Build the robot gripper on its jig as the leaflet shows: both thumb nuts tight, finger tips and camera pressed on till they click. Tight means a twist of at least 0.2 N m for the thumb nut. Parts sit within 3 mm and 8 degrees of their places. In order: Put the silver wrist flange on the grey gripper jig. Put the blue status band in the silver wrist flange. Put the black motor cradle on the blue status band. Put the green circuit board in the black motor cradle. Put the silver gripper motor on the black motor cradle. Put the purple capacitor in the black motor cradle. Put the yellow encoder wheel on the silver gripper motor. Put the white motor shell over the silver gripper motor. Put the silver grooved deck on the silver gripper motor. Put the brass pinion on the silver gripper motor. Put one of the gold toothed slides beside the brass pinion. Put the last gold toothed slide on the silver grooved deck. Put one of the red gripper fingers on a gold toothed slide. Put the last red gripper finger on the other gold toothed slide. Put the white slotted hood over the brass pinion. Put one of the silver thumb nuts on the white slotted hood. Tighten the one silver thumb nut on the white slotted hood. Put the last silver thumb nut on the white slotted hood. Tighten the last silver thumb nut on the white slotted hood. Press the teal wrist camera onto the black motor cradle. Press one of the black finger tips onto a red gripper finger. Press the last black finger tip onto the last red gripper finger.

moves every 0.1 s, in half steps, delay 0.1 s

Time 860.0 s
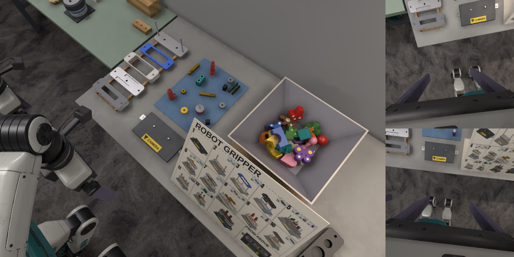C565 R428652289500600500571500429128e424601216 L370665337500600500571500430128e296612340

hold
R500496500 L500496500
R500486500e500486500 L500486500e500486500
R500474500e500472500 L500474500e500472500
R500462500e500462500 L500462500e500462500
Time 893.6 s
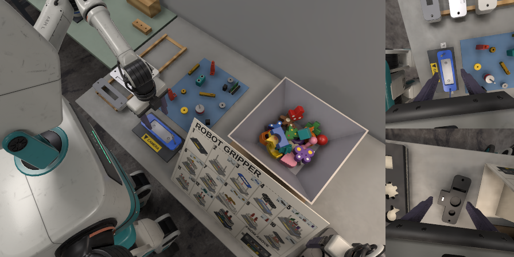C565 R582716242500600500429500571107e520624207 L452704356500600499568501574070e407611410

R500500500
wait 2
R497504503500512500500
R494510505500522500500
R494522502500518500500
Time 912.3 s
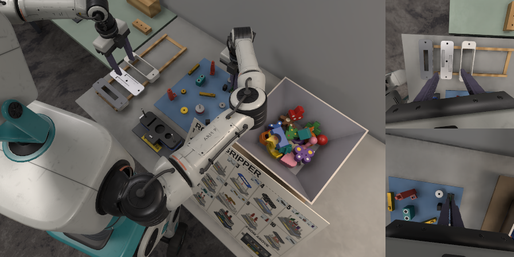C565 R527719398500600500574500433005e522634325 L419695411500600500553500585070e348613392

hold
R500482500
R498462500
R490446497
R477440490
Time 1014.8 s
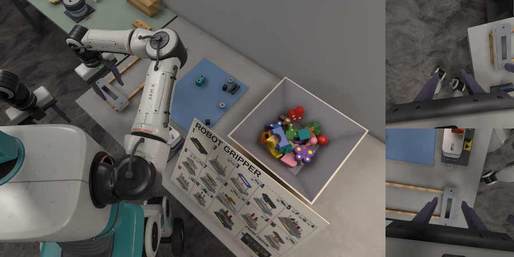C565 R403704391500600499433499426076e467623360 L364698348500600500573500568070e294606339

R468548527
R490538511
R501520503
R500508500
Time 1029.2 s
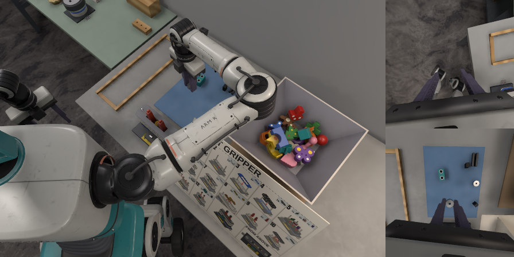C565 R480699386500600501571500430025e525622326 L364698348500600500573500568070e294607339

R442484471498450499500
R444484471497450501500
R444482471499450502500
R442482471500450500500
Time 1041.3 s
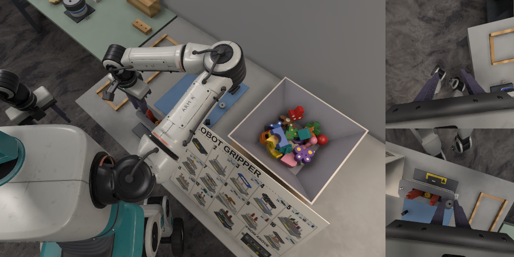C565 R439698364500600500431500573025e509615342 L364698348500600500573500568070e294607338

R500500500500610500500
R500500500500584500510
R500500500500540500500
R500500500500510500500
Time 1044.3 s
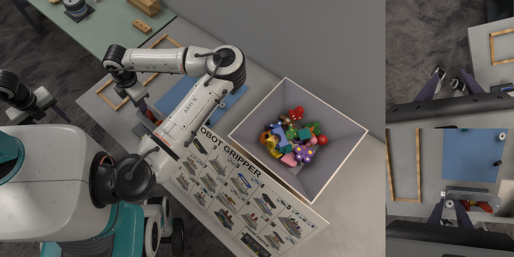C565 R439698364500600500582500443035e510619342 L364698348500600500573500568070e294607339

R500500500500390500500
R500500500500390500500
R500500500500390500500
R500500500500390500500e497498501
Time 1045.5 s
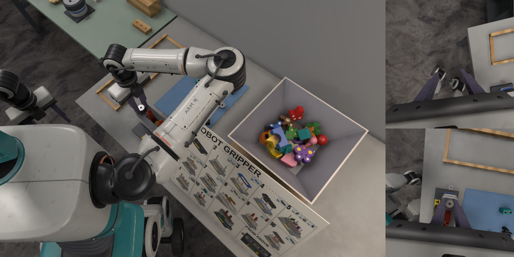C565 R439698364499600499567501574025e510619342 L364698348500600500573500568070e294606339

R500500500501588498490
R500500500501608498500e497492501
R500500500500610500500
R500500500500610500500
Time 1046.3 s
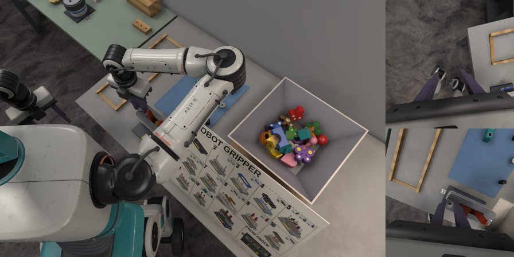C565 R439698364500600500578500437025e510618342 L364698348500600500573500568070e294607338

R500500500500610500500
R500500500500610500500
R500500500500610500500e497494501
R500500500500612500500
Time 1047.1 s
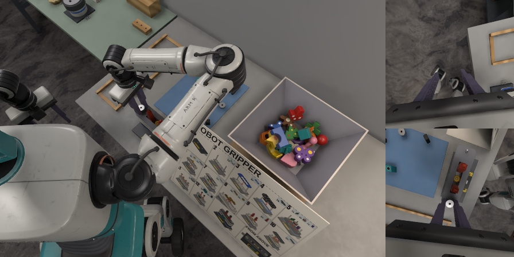C565 R439698364500600500428500430025e509616342 L364699348500600500573500568070e294607338

R500500500500610500500e500494500
R500500500500612500500
R500500500500612500500
R500500500499610502500e496490499
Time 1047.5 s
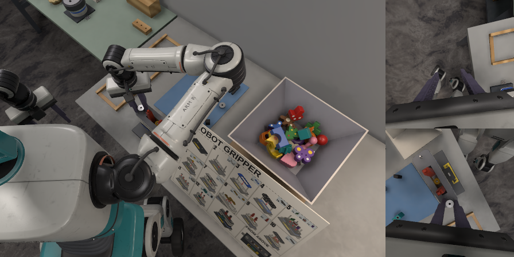C565 R439698364500600500400500508025e509616342 L364698348500600500573500568070e294606339

R500500500500610500500
R500500500500610500500
R500500500500610500500
R500500500500610500500
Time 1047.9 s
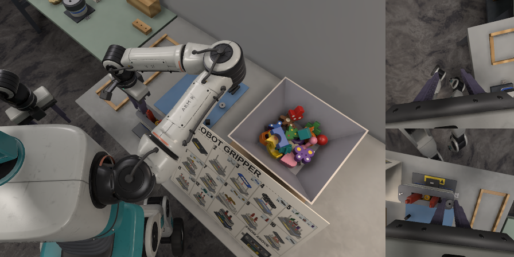C565 R439698364500600500439500580025e509614342 L364698348500600500573500568070e294607339

R500500500500604500510e500496500
R500500500500564500500
R500500500500522500500
hold
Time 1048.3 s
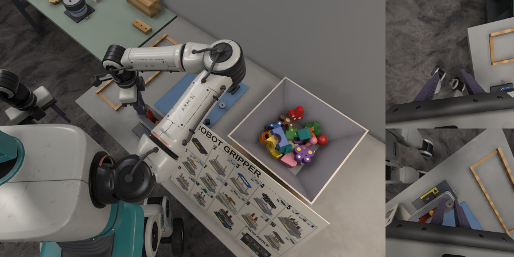C565 R439698364500600500494500600025e509614342 L364698348500600500573500568070e294606339

hold
hold
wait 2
R500500500500452500500
R500500500500406500500e500502500
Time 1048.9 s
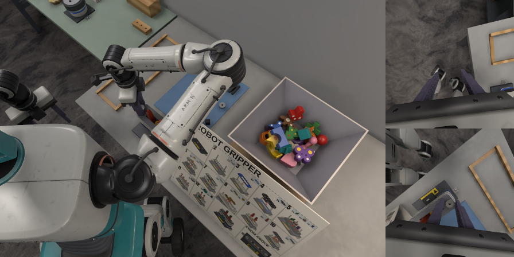C565 R439698364500600500490500600035e509614342 L364698348500600500573500568070e294606339

R500500500500392500500
R500500500500390500500
R500500500500390500500e503500499
R500500500500390500500
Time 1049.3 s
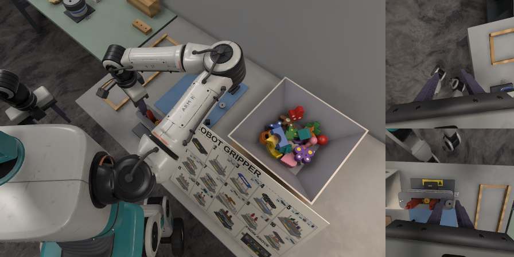C565 R439698364500600500420500560035e509615342 L364698348500600500573500568070e294607339

R500500500500388500500
R500500500500388500500
R499500502500390500500e504504499
R500500500500390500500
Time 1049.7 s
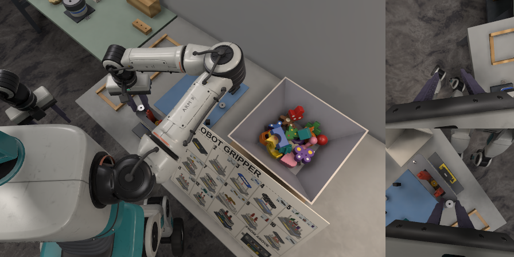C565 R438698364500600500402500480035e509616342 L364698348500600500573500568070e294606338

R500500500500390500500
R500500500499390502500e501498498
R500500500499390502500
R500500500500390500500
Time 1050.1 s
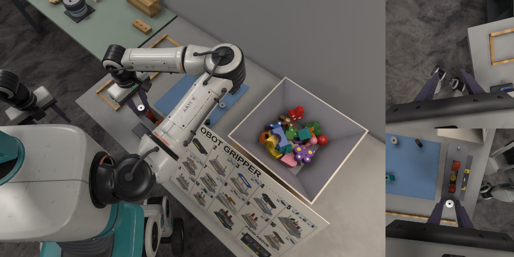C565 R438698364500600500441500419035e509616342 L364699348500600500573500568070e294607339

R500500500500388500500
R500500500500388500500
R500500500500390500500e500498500
R500500500500390500500
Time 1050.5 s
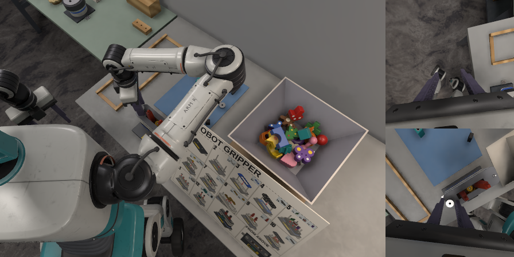C565 R439698364500600500532500405035e509618342 L364698348500600500573500568070e294607338

R500500500500390500500
R500500500500390500500
R500500500500390500500e504502499
R500500500500390500500
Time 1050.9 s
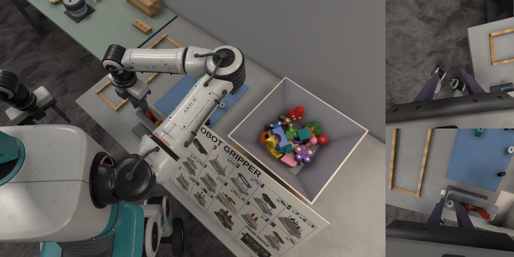C565 R438698364500600500592500461035e510619342 L364698348500600500573500568070e294606338

R500502500500390500500
R500502500500390500500e503500499
R500500500500390500500
R500498500500396500483
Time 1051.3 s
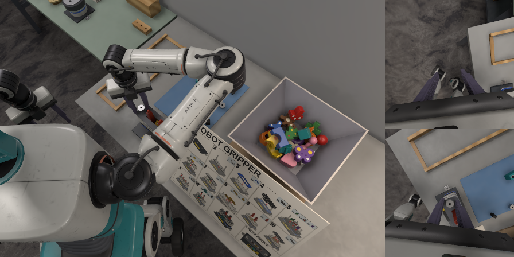C565 R438698364500600500590500543035e510619342 L364699348500600500573500568070e294606339

R500500500500436500500
R502500501500478500500
R500500500
R500500500500508500500
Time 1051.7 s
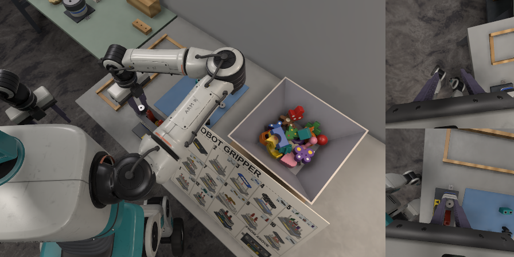C565 R439698364500600500566501575025e510620342 L364698348500600500573500568070e294606339

R500500500500548500500e498490499
R500500500500590500500
R500500500500608500490
R500500500500610500500
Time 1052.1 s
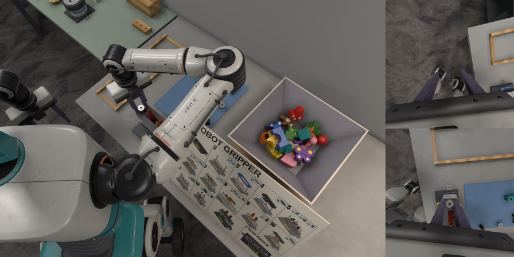C565 R439698364500600500593500537025e510619342 L364698348500600500573500568070e294607338

R500500500500610500500
R500500500500610500500e497496501
R500500500500610500500
R500500500498612499500
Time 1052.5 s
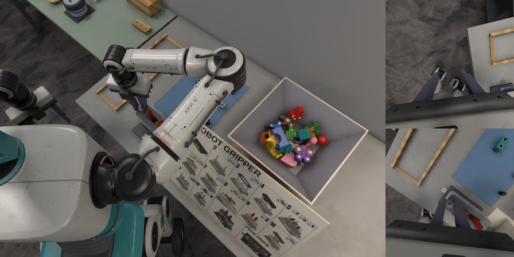C565 R439698364500600500590500456025e510619342 L364698348500600500573500568070e294606339

R500500500498612499500e497494501
R500500500500610500500
R500500500500610500500
R500500500500610500500e498492499
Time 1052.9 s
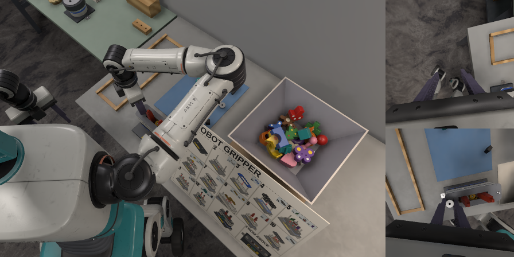C565 R439698364500600500536500407025e510618342 L364698348500600500573500568070e294606339

R500500500500610500500
R500500500500612500500
R500500500500612500500
R500500500500610500500e497496501
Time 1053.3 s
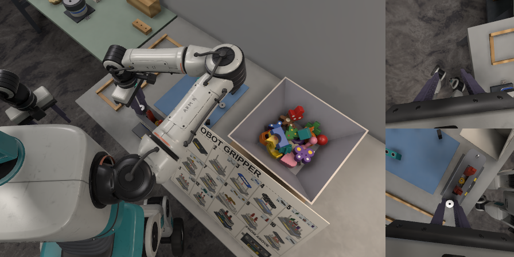C565 R439698364500600500444500417025e510617342 L364698348500600500573500568070e294607338

R500500500500610500500
R500500500500610500500e496490501
R500500500500610500500
R500500500500610500500
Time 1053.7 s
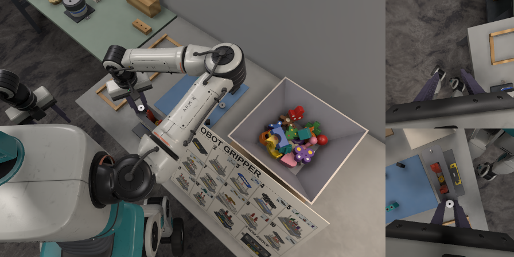C565 R439698364500600500401500486025e509616342 L364699348500600500573500568070e294607339

R500500500500612500500
R500500500500612500500e500496500
R500500500499610502500
R500500500499610502500e496490499
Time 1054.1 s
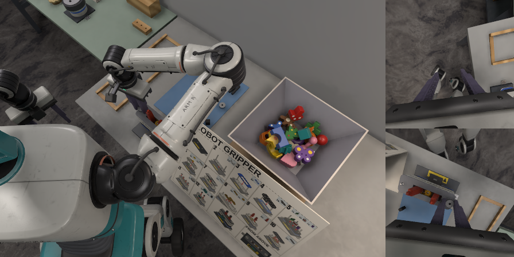C565 R439698364500600500424500565025e509615342 L364698348500600500573500568070e294606339

R500500500500610500500
R500500500498604499510
R500500500498564499500
R500500500500522500500
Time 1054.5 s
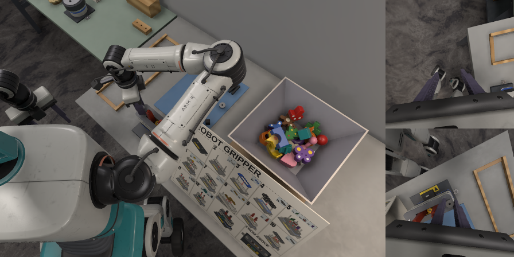C565 R439698364499600500492500600025e509614342 L364698348500600500573500568070e294607338

hold
hold
hold
R500500500500452500500
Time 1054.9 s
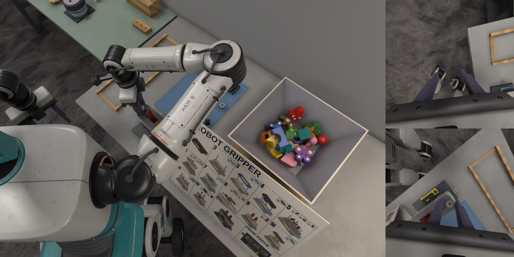C565 R439698364499600500496500600035e509614342 L364698348500600500573500568070e294607338

R500500500500406500500
R500500500500390500500e497498501
R500500500500390500500
R500500500500390500500
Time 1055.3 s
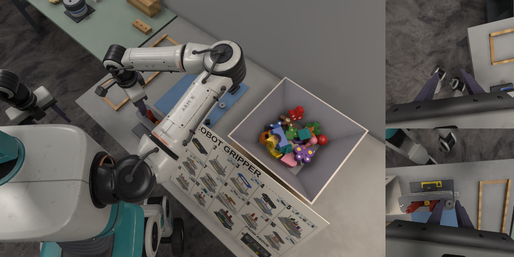C565 R438698364500600500427500568035e509614342 L364698348500600500573500568070e294607338

R502500501500390500500
R500500500502390501500
R500500500502388501500e503500499
R500500500500388500500
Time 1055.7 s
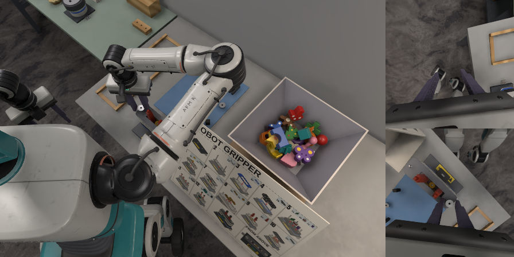C565 R439698364500600500400500490035e509616342 L364698348500600500573500568070e294606339

R500500500500390500500
R500500500500390500500
R500500500500390500500e500502500
R500500500500390500500
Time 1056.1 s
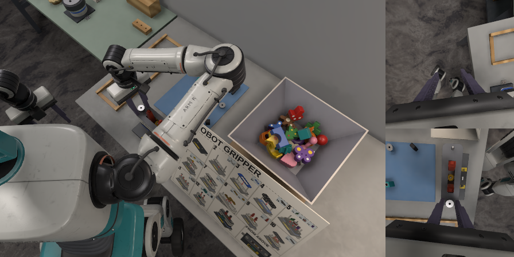C565 R439698364500600500441500419035e509617342 L364699348500600500573500568070e294606339

R500500500500390500500
R500500500499390502500e503504499
R500500500499390502500
R500500500500390500500
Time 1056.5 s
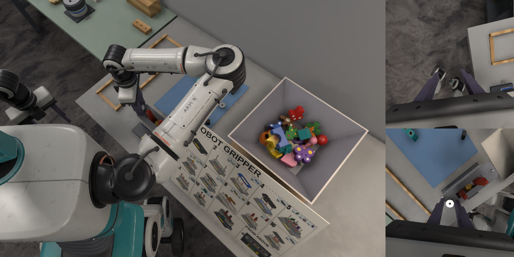C565 R439698364499600500522500402035e510618342 L364698348500600500573500568070e294606339

R500502500500388500500e497500501
R500500500500388500500
R500498500500390500500
R500500500500390500500
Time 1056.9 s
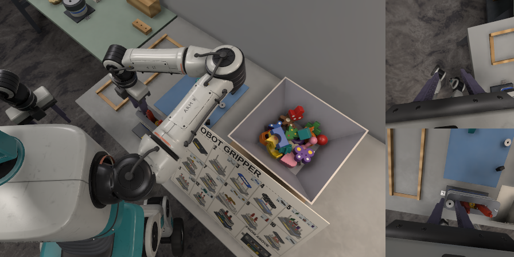C565 R439698364500600500588500452035e510619342 L364698348500600500573500568070e294606339

R500500500500390500500e500498500
R500500500500390500500
R500500500500390500500
R500500500500390500500
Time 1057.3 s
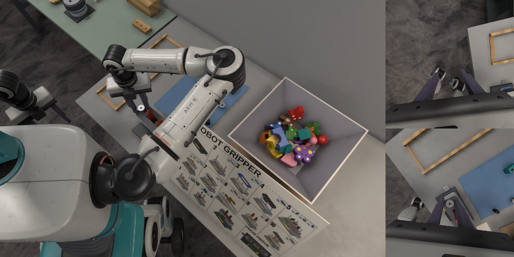C565 R438698364500600499594500534035e510619342 L364698348500600500573500568070e294607338

R500500500502396501483e500502500
R500500500502436501500
R500502500500478500500
hold
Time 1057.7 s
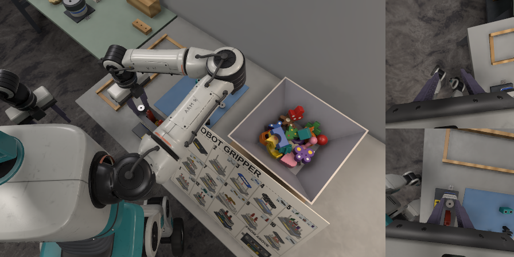C565 R439698364500600500566500575025e510620342 L364698348500600500573500568070e294606339

hold
hold
R500500500500510500500
R500500500500548500490
R500500500500590500500e498492499
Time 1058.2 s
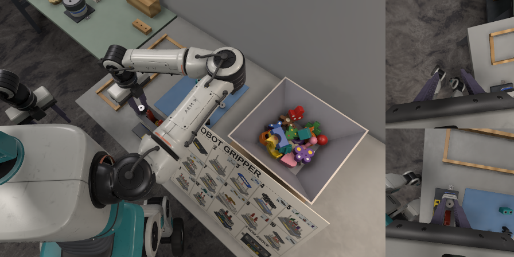C565 R439698364500600500572500569025e510620342 L364698348500600500573500568070e294606339

R500500500500608500500
R500500500500610500500
R500500500500610500500
R500500500500610500500e497496501
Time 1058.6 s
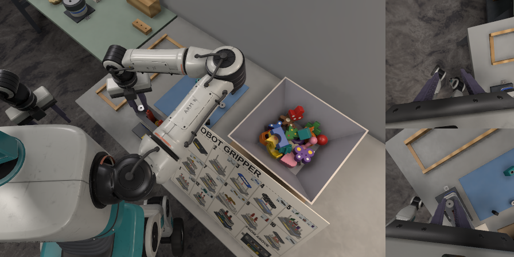C565 R439698364500600500600500496025e510619342 L364698348500600500573500568070e294607338

R500500500498612499500
R500502500498612499500
R500500500500612500500e500496500
R500500500500610500500
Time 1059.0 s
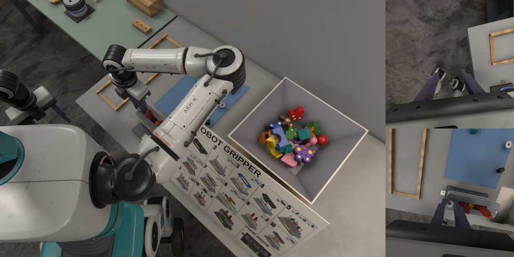C565 R439698364500600500571500429025e510619342 L364698348500600500573500568070e294606339

R500500500500610500500
R500500500500612500500e498494499
R500500500500612500500
R500500500500610500500
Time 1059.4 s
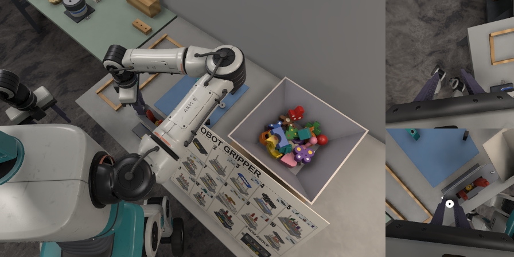C565 R439698364500600500483500402025e510617342 L364699348500600500573500568070e294607339

R500500500500610500500e496492501
R500500500500612500500
R500500500500612500500
R500500500500612500500
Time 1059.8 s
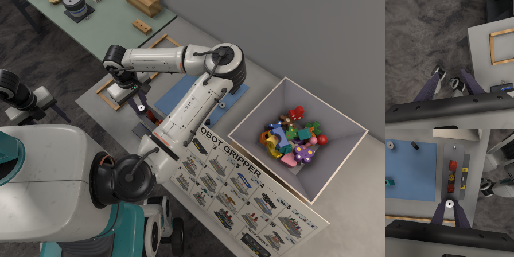C565 R439698364500600500415500448025e509616342 L364698348500600500573500568070e294607338

R500500500500612500500e497494501
R500500500500612500500
R500500500498612499500
R500500500498610499500e500496500
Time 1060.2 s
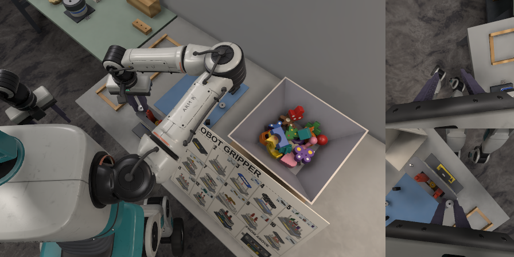C565 R439698364500600500404500530025e509616342 L364698348500600500573500568070e294606339

R500500500500596500500
R500500500500582500500
R499500502500568500500
R500500500500552500500e496490501
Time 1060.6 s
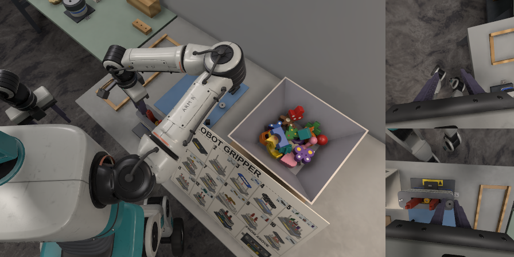C565 R439698364500600500445500583025e509615342 L364698348500600500573500568070e294607339

R500500500500528500500
R500500500500510500500
hold
R500500500500504500500
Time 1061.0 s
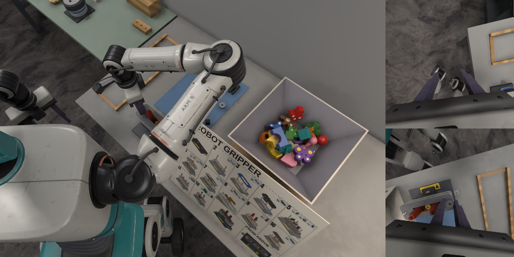C565 R439698364500600500460500592024e509614342 L364698348500600500573500568070e294606339

hold
hold
R500500500500518500500
R500500500500532500500
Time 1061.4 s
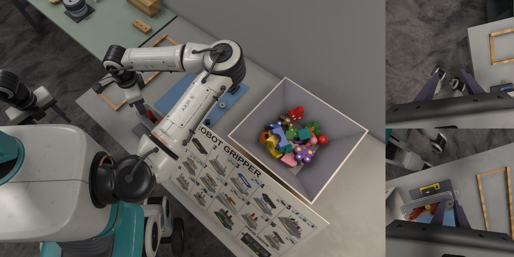C565 R439698364500600500462500593025e509614342 L364698348500600500573500568070e294606339

R500500500500524500500
R500500500500510500500
hold
hold
